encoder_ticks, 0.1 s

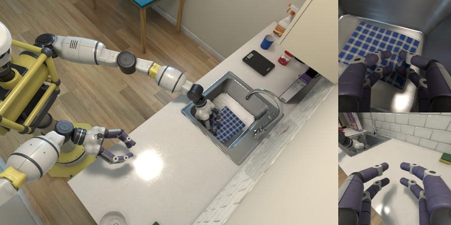R joints 129 31 -120 133 -140 70 20, 736 -110 1028, 89 15 -42, 17 -99 0, 37, tips 29 -31 234, 29 31 234, -29 31 234, -29 -31 234. L joints 91 10 -107 21 111 -47 83, 1196 309 781, 59 -16 -79, -26 -96 0, 22, tips 29 26 230, 29 -22 229, -29 -22 229, -29 23 229. Torso joints 479. Camera 961 -421 2160, -6 47 -88, 96 28 8
3518,2398,688,3558,453,2839,2278,37,29,-31,234,29,31,234,-29,31,234,-29,-31,234,3078,2160,828,2282,3307,1517,2987,22,29,26,230,29,-22,229,-29,-22,229,-29,23,229,479

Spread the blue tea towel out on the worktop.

3518,2398,688,3558,453,2839,2278,37,29,-31,234,29,31,234,-29,31,234,-29,-31,234,3077,2160,826,2282,3305,1518,2988,48,29,38,234,29,-38,235,-29,-39,236,-29,37,235,479
